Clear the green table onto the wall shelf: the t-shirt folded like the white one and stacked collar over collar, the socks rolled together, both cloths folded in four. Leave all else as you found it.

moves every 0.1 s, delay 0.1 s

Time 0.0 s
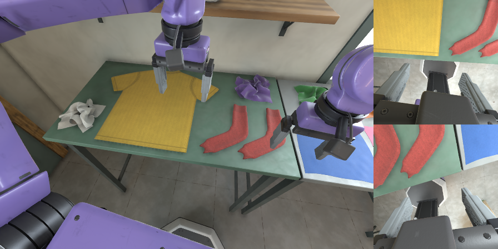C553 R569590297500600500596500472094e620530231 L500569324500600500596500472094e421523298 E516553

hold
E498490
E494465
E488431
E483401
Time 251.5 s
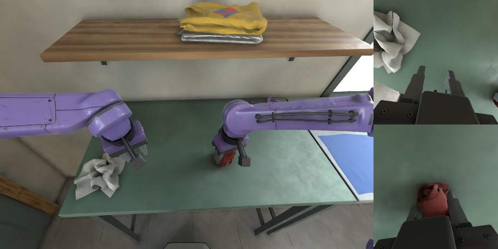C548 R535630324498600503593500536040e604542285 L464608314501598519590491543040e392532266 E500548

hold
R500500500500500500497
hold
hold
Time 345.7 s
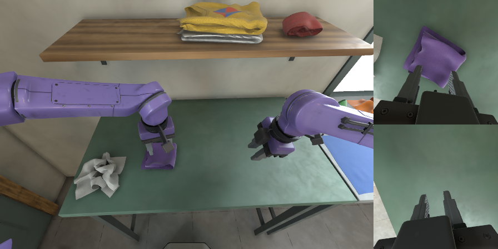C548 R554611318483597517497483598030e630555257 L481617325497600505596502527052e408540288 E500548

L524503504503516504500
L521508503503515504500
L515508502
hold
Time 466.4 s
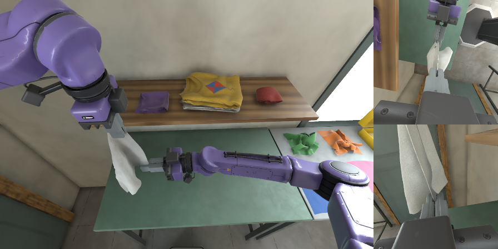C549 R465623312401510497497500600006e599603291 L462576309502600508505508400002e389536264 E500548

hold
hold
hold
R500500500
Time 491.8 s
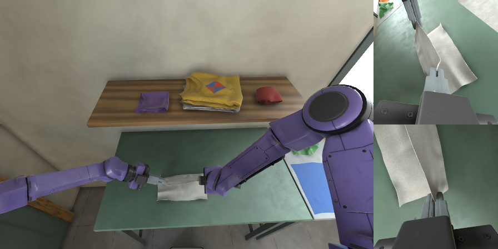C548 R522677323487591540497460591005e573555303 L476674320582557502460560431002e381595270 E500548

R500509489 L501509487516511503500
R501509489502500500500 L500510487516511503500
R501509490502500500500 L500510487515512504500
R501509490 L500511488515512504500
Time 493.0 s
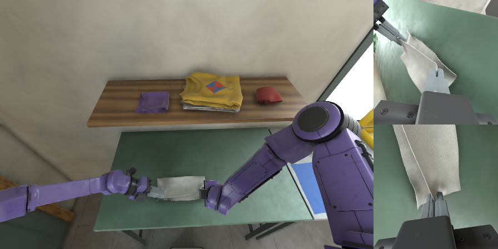C548 R522684315486589544498455589005e575566305 L476683310577564503438575476002e381597268 E500548

hold
hold
R500500497500500500510 L500499499500500500514
R500499494500500500523
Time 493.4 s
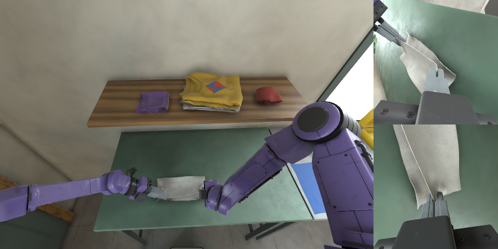C548 R522684315486589544498455589015e575566305 L476683310577564502438575477002e381597268 E500548

R500498491
R500498490
R500498492
hold
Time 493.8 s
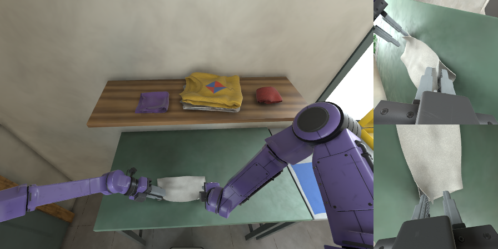C548 R522684313486589544497455589028e575566305 L476683310577564502438575477016e381597268 E500548

hold
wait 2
R500499497 L495499500
R500497495 L490497500500500500504
R500494491 L485495500
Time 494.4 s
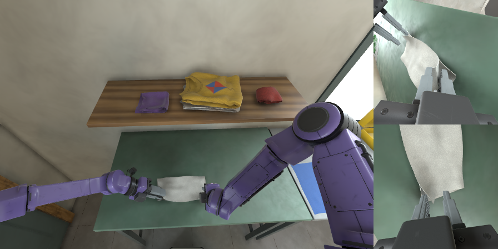C549 R522683312486589544498455589028e575566305 L476683310577564502438575477016e380597267 E500548

R501491489 L482493500
R501488487499499500500 L479490501501501502500
R503486486497499501500 L479488501502502504505
R505483486495499502500 L479486501503503507500
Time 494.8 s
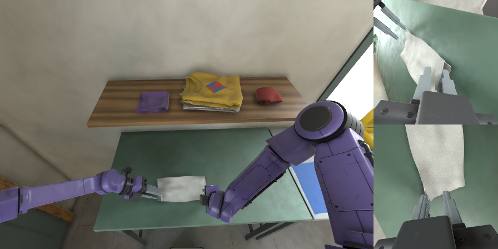C548 R523681309486589544497455589028e576565305 L471681310576565502438575477020e379595265 E500548

R507482486494499502500 L481484502504504508503
R509481490494499503500 L486484502504504510500
R510481494494499503500 L491484503504503512503
R512482497494499503500 L497486503503503514500
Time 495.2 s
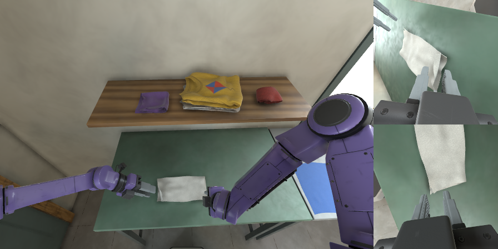C548 R525675305483591538497461592028e581557302 L465676311570571502430569483031e376588262 E500548

R513483499494498503500 L499487504503502516504
R515483500494498503500 L501488504503502517500
R517484501494498503500 L501488505504502517503
R519484501494499504500 L502488505504502517500e506490514
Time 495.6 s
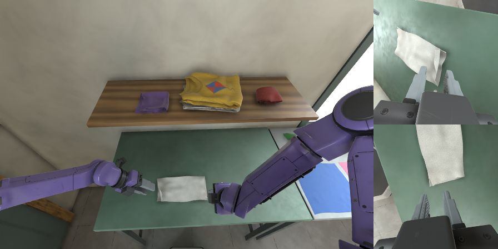C548 R528670304480592533497466594028e586551299 L464672312559580503420559487035e376585264 E500548

R520485501495499504500 L503489505504502517500
R519487501495499503500 L504491506503502515500
R517489501496499502500 L504493505503502513500
R512493501 L503496504502501509500
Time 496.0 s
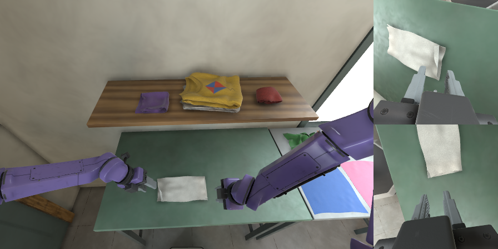C548 R535665305476593527497472596028e593542292 L465669313543590505410543491038e379581271 E500548

L501497502501500505503
hold
L500499500
hold
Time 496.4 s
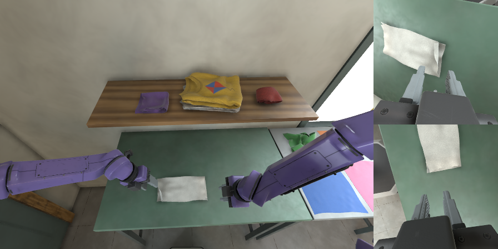C548 R537664305475594525497473596028e594541290 L466668314537593506408538492041e380580272 E500548

hold
hold
hold
L509503498500501504494
L518506496500501508487
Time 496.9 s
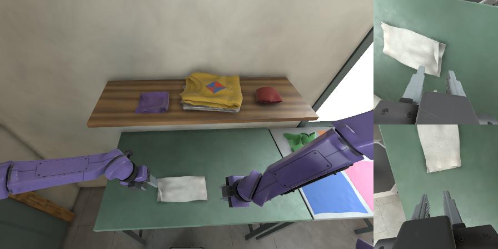C548 R537664305475594525497473596028e594541290 L466668314537593506408538492041e380580272 E500548

L526511495500502513500
L529514495500502515493
L529516495500502517500
L526518495500502517495
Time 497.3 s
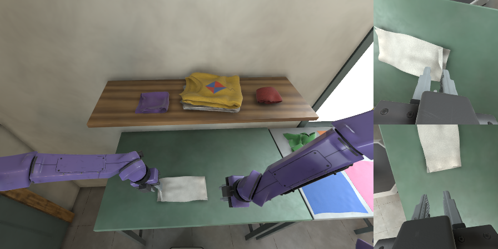C549 R537664305475594525497474596028e594541290 L474672312523597505403523494021e390581285 E500548

L522520494499502517500
L518522495499502516500
L514525495500502514500
L512527496500502512500
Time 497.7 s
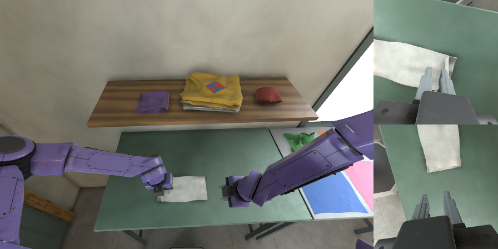C548 R537664305476594525497473596028e594541290 L480678311506600504400506496016e405582296 E500548

L508528496500501510500
L506527497500501508497
L503519498500501506497
L502512499
